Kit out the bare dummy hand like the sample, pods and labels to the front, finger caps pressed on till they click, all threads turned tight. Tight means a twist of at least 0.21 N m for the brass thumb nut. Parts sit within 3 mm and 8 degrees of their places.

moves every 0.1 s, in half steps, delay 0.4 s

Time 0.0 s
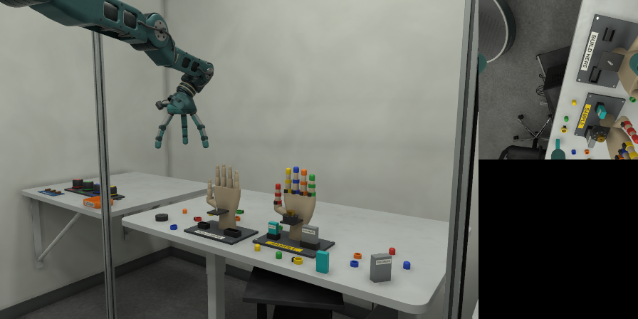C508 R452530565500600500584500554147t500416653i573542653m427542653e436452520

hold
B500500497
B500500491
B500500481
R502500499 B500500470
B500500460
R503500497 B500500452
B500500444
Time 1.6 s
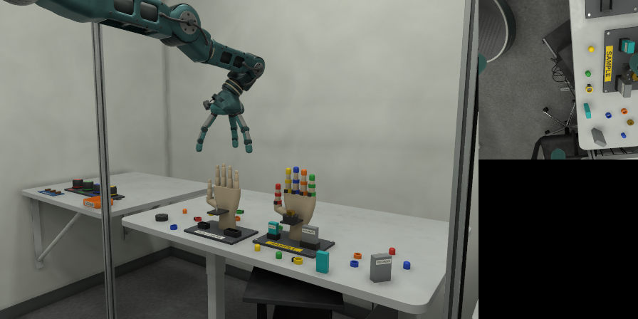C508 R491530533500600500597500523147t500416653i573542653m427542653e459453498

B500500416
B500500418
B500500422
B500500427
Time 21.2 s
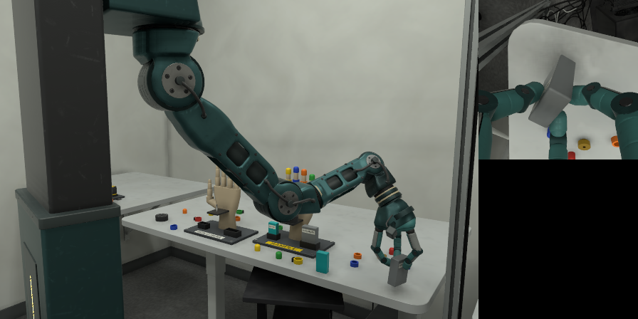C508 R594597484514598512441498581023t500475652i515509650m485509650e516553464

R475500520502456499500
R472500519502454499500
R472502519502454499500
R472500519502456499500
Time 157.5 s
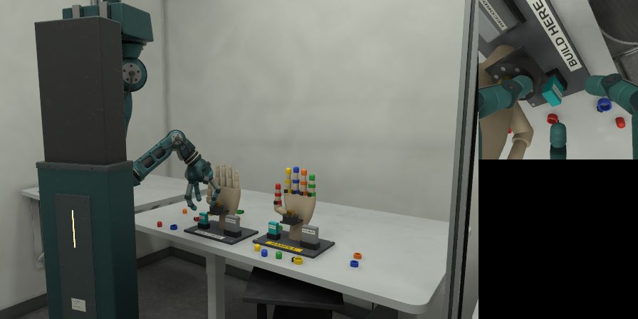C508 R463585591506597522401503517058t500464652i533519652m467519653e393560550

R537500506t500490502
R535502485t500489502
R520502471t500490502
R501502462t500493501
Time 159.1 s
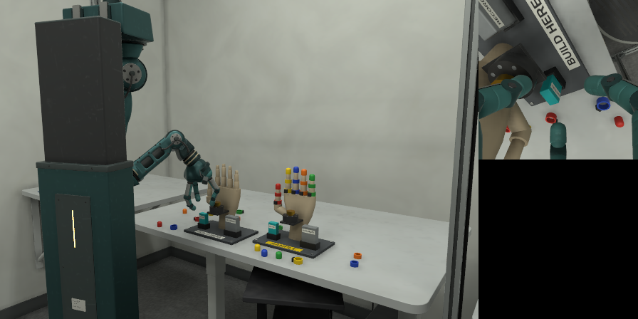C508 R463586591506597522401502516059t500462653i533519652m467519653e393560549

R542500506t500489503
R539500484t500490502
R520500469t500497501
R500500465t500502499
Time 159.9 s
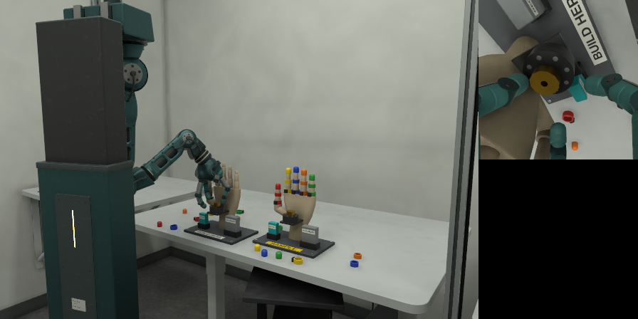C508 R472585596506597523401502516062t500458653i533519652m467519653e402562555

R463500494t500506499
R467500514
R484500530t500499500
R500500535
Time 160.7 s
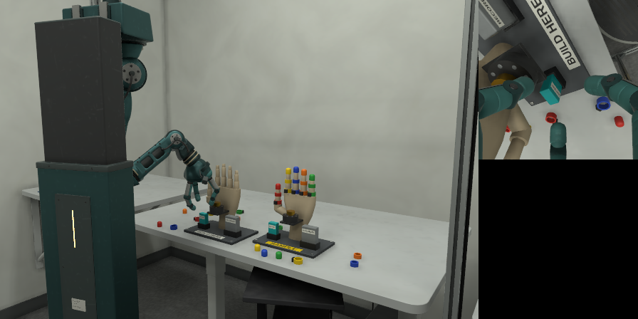C508 R463585591506597523401503516058t500464652i533519652m467519653e393560549

R542500508t500488503
R539500484t500490502
R520500469t500498500
R499500463t500503499
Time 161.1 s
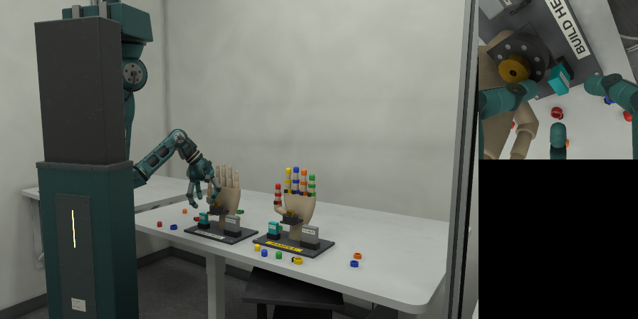C508 R465585598506597523401502516055t500469650i533519652m467519653e399561552

R488500466t500504499
R483500472t500504499
R477500473t500506499
R470500476t500506499
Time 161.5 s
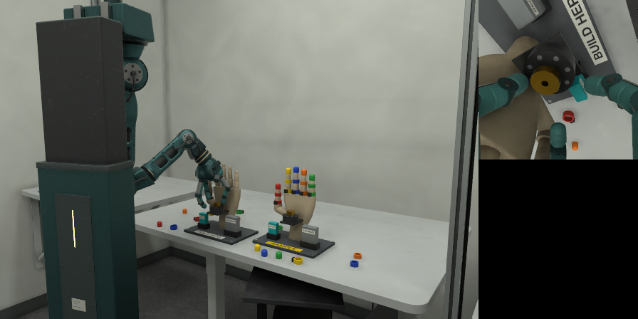C508 R472586596506597523401502516063t500457653i533519652m467519653e402562556

R463500494t500506499
R465500515t500502500
R482500530t500499500
R501500537
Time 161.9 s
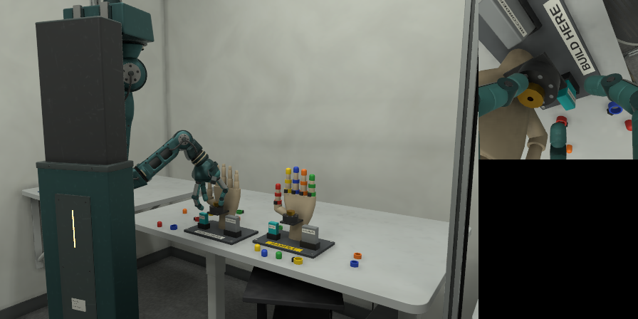C508 R469585590506597523401502516062t500458653i533519652m467519653e396561554

R513500536
R519500534t500496501
R526500530t500493502
R535500525t500490503
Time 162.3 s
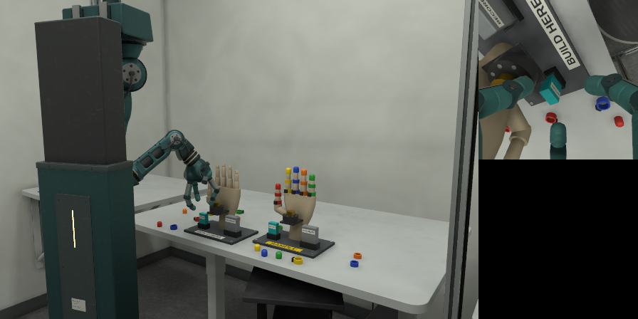C508 R463585591506597523401503516059t500463652i533519652m467519653e393560549

R542500506t500489503
R539502484t500491502
R520500469t500499500
R500498465t500503499
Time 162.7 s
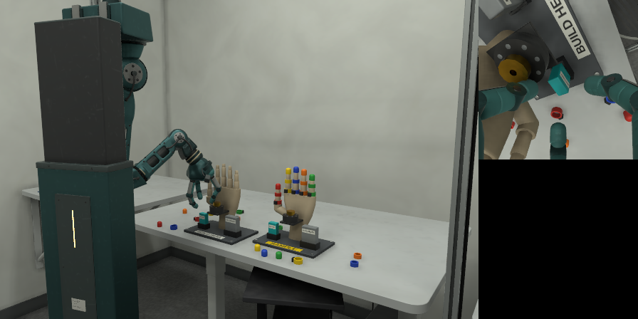C508 R465585598506597523401502516055t500468651i533519652m467519653e399561552

R488498466t500504499
R483500472
R477502473t500505499
R468502476t500506499
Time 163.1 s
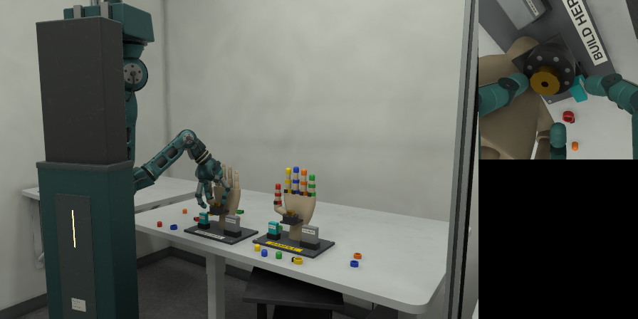C508 R472586596506597523401502516062t500458654i533519652m467519653e402562556

R462500493t500506499
R465500515
R482500530t500499500
R501500537
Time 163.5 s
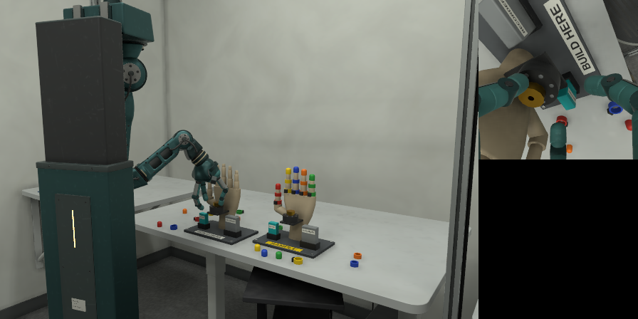C508 R469585590506597523401502516062t500458653i533519652m467519653e396561554

R513500536
R520500538t500496501
R527500534t500493502
R535502527t500490503
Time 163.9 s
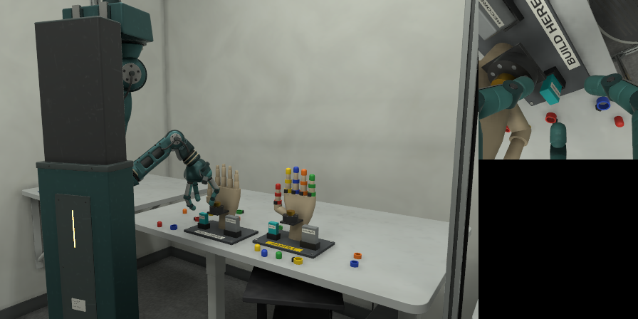C508 R463585591506597523401503516058t500464652i533519652m467519653e393560549

R542500506t500488503
R540500486t500491502
R523500485t500498500
Rt500503499
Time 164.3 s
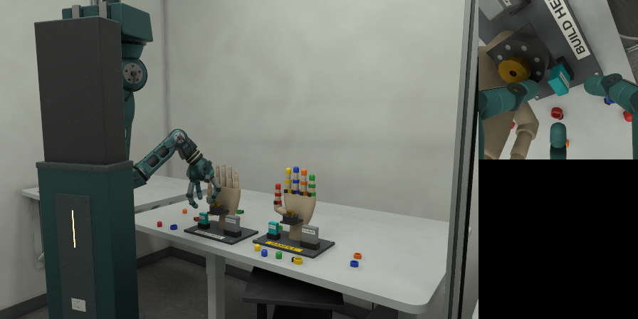C508 R465585598506597523401502517055t500469651i533519652m467519653e399561552

R500500500t500504499
hold
R501500498
R495500485
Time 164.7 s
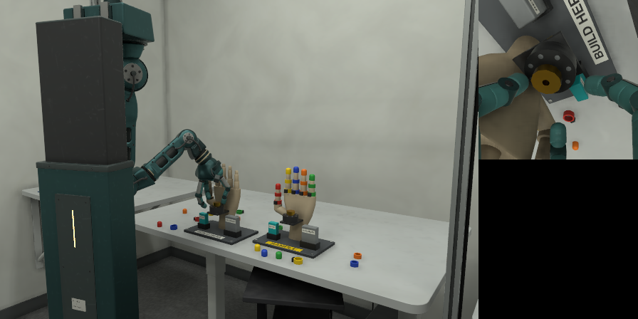C508 R472585597506597523401502516062t500458654i533519652m467519653e403562556

R491500471
R488498466
R482500468
R474500470t500505499
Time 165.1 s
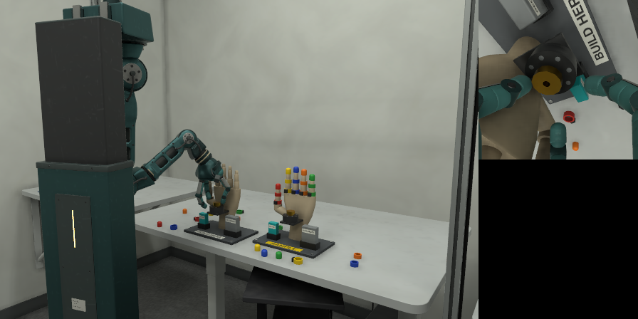C508 R472586597506597523401502516060t500461653i533519652m467519653e403562556

R468500476t500506499
R465500494
R467500514
R482500530t500499500
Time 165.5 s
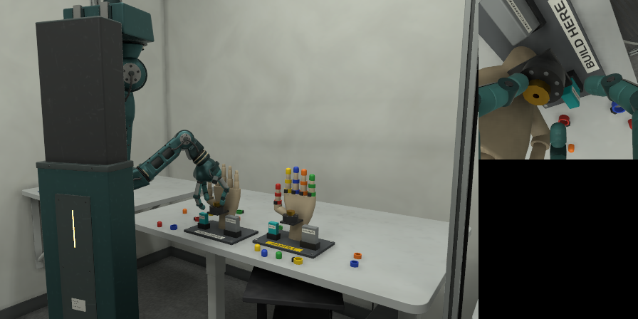C508 R471585591506597523401502516062t500458653i533519652m467519653e398561554

R501502537
R513502536
R519500534t500495501
R526500530t500492502
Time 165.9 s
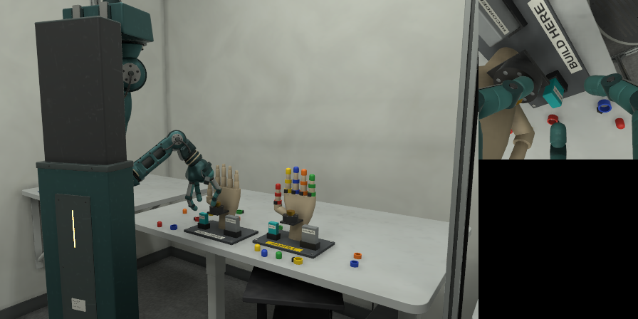C508 R464585590506597523401503516059t500463652i533519652m467519653e392560550

R535500525t500490502
R542500506t500488503
R539502484t500490502
R520500469t500499500
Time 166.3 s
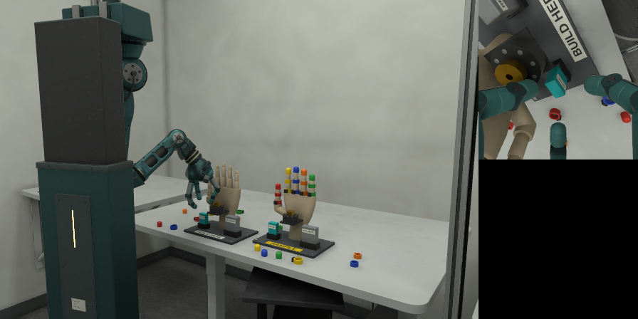C508 R464585596506597523401502517055t500469651i533519652m467519653e397561551

R502498466t500503499
R503498474t500504499
R515500487
R515500495t500504500
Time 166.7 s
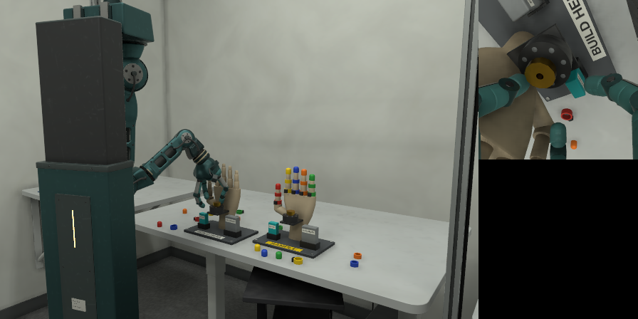C508 R471586598506597523401502516062t500458653i533519652m467519653e403562555

Rt500502500
hold
Rt500499500
hold
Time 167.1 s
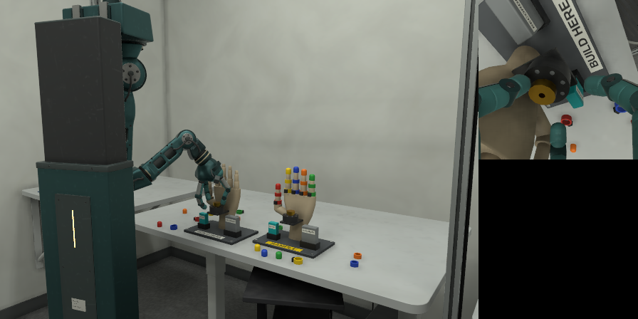C508 R473585593506597523401502516060t500461652i533519652m467519653e401562556

hold
R502502501496500501500t500505500i496498500m505497500
R504500501492500502500
R509500502485500505500t500505500i496498500m505497500
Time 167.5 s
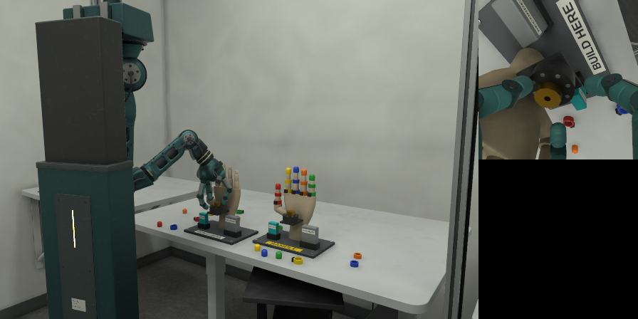C508 R474585593506597523401502516059t500462652i533519652m467519653e402562556

R511500501477502507500t500501500i499499500m501500500
R511500503475502506500t500507498i491495497m509495497
R509500503476502505500t500502500i498499500m502499500
R506500500485502505500t500504499i495497499m506497498
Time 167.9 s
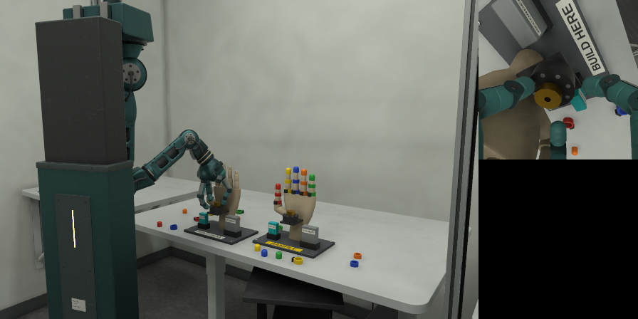C508 R474585593505598520401502516053t500465652i531518652m470517653e403562557

R504500499490502503500t500510497i488493496m512493495
R502500499494500502500t500503501i498499501m502499501
Rt500501502i500500502m499500503
Rt500499501i500500501m501500501
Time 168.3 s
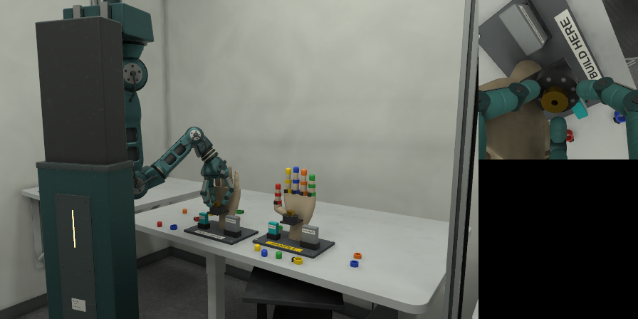C508 R476586593502600504401501517040t500471651i525514651m476514651e411563561

Rt500513494i484491492m516491492
Rt500521491i475486486m525486486
R500500500500498500500t500499501i501501501m501499500
R500498500500488500500t500495503i507504504m495503502
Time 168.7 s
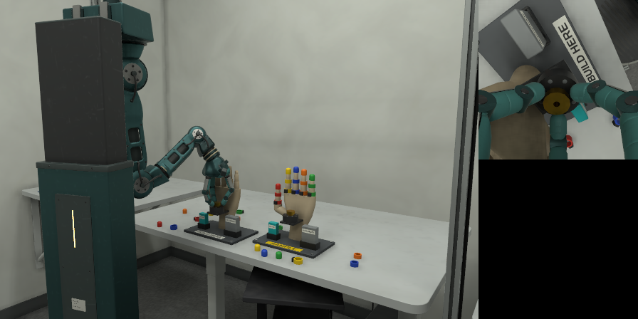C508 R477586593500600499402500518032t500475652i521512651m479512652e414562563

R500498500500478500500t500500501i500500501m502499500
R500500500500480500500t500511496i487492494m515492493
Rt500521490i475486485m525485485
Rt500519490i477487485m525486484
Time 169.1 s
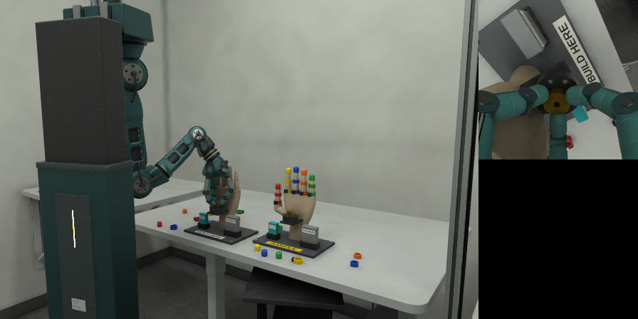C508 R477586593500600499401500517023t500479651i516509650m482510651e414562563

R499500498502506499500t500517491i480488487m522487486
R499500498500530500500i479488487m523487486
R499500498500552500500t500517491i479488486m523486485
R500500500500542500500t500520489i476486484m527484482
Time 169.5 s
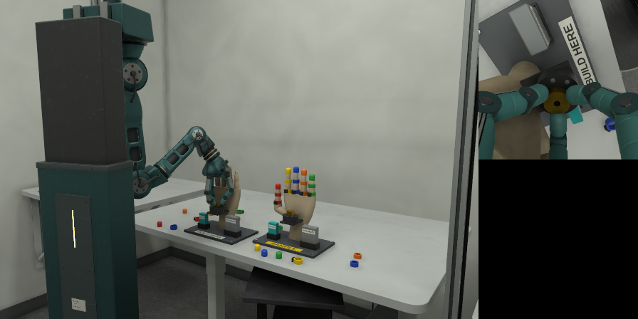C508 R477586593500600499400500506021t500480651i515509651m483510651e413562562

Rt500516492i480489488m522487487
Rt500506498i493496497m508495497
R499500498500496500500t500499500i501500500m499500500
R499500498498472501500t500499500
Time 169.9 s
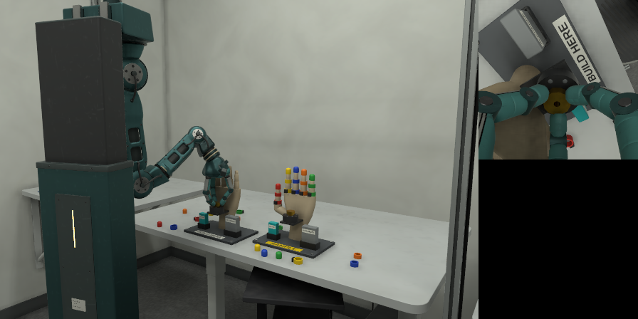C508 R477586593500600500403500524021t500480651i515509650m483510651e414562563

R500500500498450501500t500502499i497499499m504497498
R500500500500460500500t500514494i484491492m518489491
Rt500523488i474485482m529483481
Rt500524487i472484480m530483479
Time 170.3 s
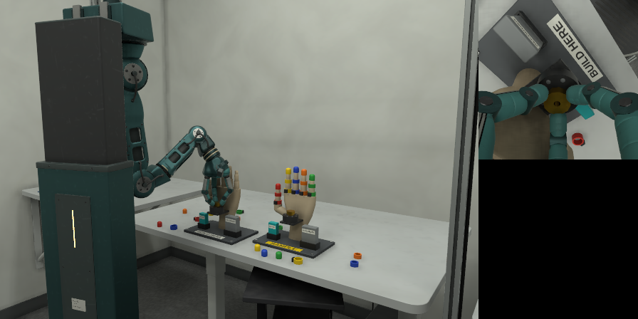C508 R477585593500600500405500530023t500479652i516509651m482510652e415562564

R500500500500504500500t500525486i470483478m532481476
R499500498500528500500
R499498498500550500500
R500498500500542500500
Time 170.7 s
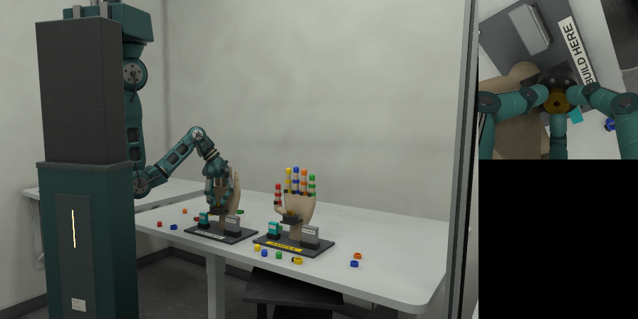C508 R477586593500600500400500506021t500480651i515509650m483510651e413562562

Rt500519490i477487485m525485484
Rt500507497i491495496m509495496
Rt500499500i499500500m499500500
Rt500499500i501500500
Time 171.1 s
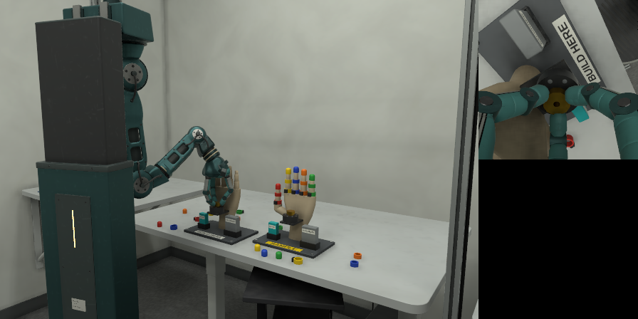C508 R477586593500600500403500524020t500480651i515508650m483510651e414562563

R502500499m500500499
hold
R500500500500496500500
R500500500500472500500
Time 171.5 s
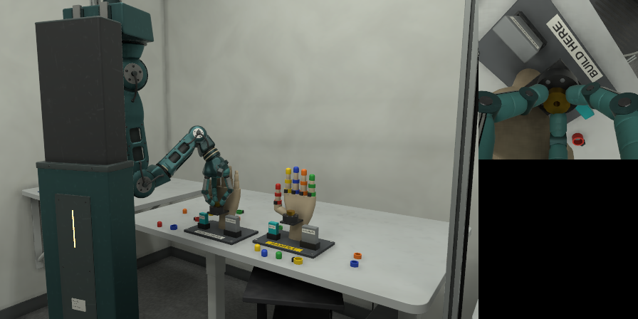C508 R477585593500600500405500531023t500479651i516509651m482510652e415562564

R500500500500448500500t500498501i502501501m499501501
R499500498500458500500t500508497i489494495m512493495
Rt500519491i476486486m524486486
R500500500t500526485i469482476m532482476
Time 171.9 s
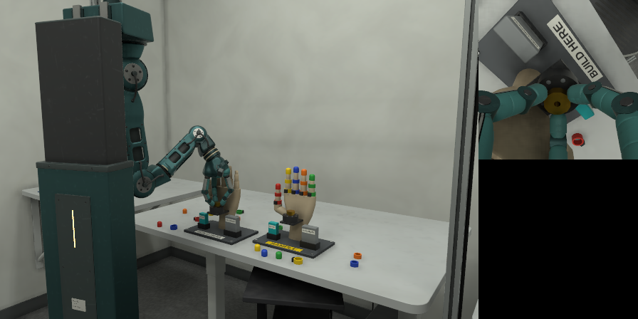C508 R477585593500600500404500529025t500478651i517510651m481511651e415562564

R500500500500504500500i471483478m531482477
R502500501500528500500
R502498501500550500500i472484479
R502498501500542500500t500524486
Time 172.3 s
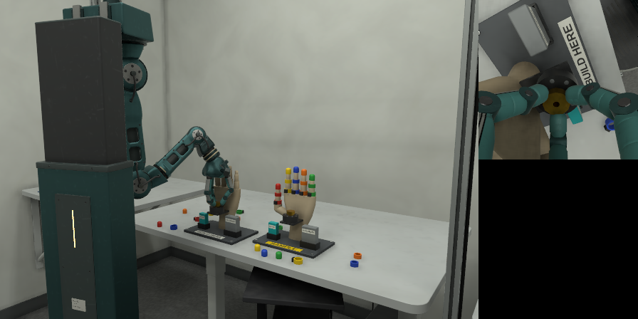C508 R477586592500600500400500506021t500480651i515508651m482510651e413562562

R500498500500520500500t500518491i478487486m524486485
R500498500t500506498i492495496m509495496
R500498500500496500500t500499500i501500500m499500500
R500500500500472500500t500499500
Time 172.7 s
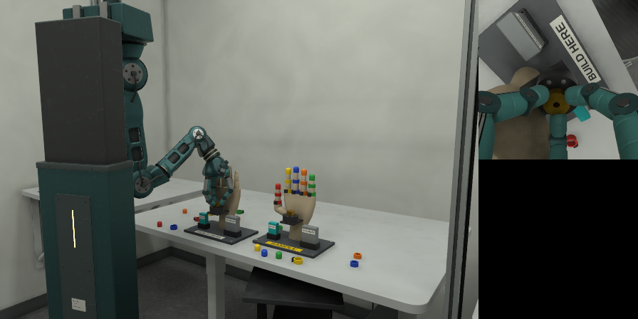C508 R477586593500600500404500528020t500481650i514508650m483510651e414562563

R500500500500450500500t500501500i497498499m504498499
R500500500500460500500t500513495i483490491m518490491
Rt500523488i472484481m529483481
Rt500526485i469482476m532482476
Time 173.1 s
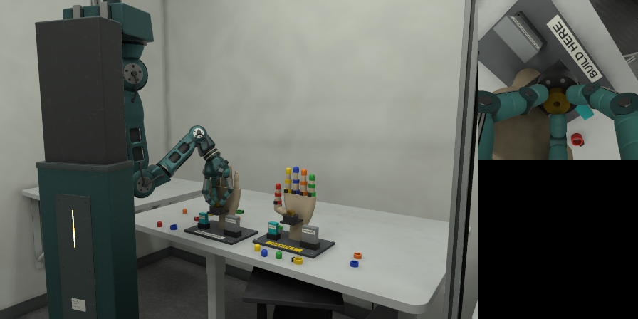C508 R477585593500600500404500528024t500479651i516509651m481511651e415562564

R502500501500504500500i470483477m531482477
R502500501500528500500i471483478
R502500501500550500500
R502500501499542498500
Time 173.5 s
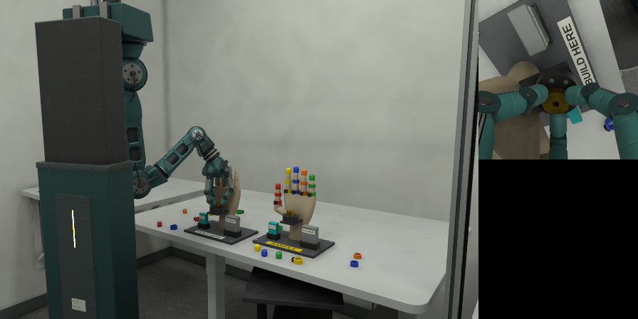C508 R476586592500600499400500506021t500480651i514508650m483510651e413562562

R502498499499520498500t500519490i477486484m524486484
Rt500506498i491495496m509495496
R502500499500498500500t500499500i500500501m500500501
R502500499500472500500t500498500i501500500m499500500
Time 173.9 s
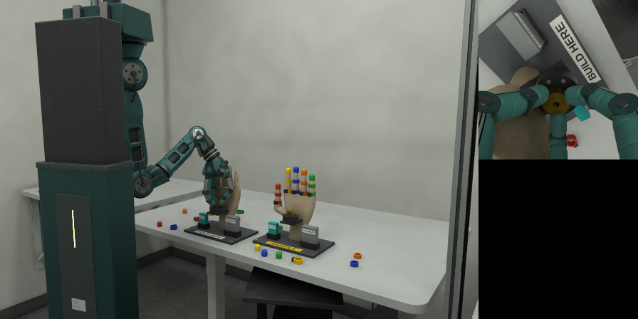C508 R477586593500600500404500528020t500481651i514508650m483510651e414562564

R500500500501450502500t500501500i496498499m504498499
R500500500500458500500t500513495i482490490m518489490
Rt500523488i471483479m530483480
Rt500526486i468481475m533481476
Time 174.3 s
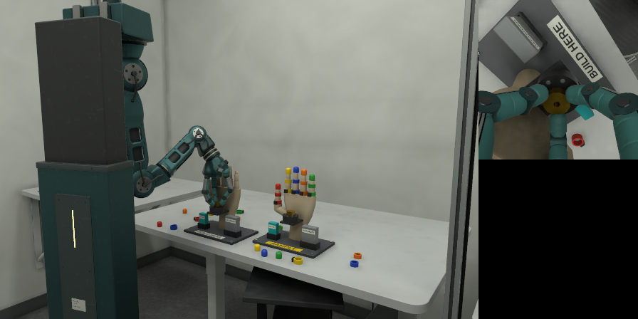C508 R477585593500600499404501529024t500479651i516509652m481511652e415562564

R502500501500504500500i469482476
R502500501500530500500m531482477
R502500501500552500500i470483477
R502500501500542500500
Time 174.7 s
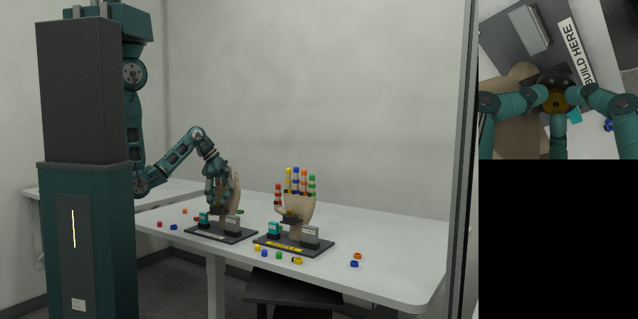C508 R477586592500600499400500506021t500480651i514508651m483510651e412562562

R502500501500520500500t500519490i477486484m525485484
Rt500506498i491495496m509495496
Rt500499500i499500500m499500500
Rt500498500i500500499
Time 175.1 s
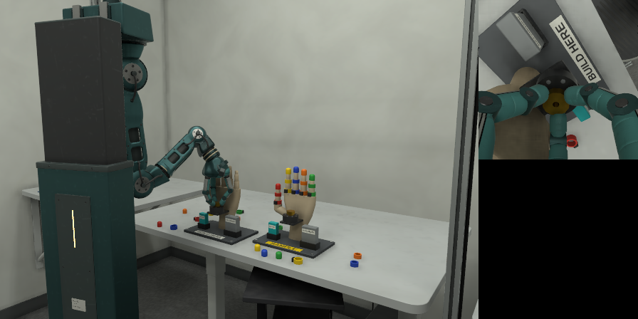C508 R477586592500600499404500528020t500481651i514508651m483510651e414562563

Rt500498500i500500499m499500500
hold
R500500500500496500500
R500500500500470500500t500501499
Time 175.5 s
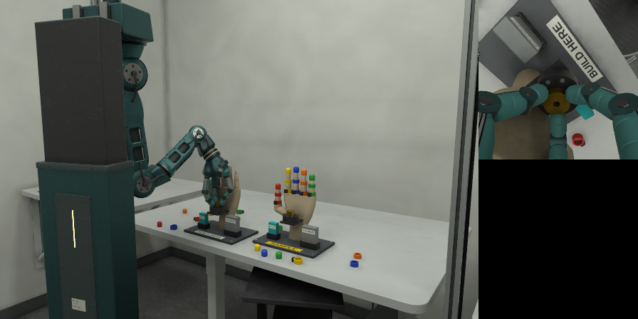C508 R477585593500600499405500531024t500479652i516509652m481511652e415562564

R500500500500448500500t500501501i502501501m499501500
R500500500500458500500t500502501
Rt500498501i500500501m501500500
Rt500506497i489494495m511493495
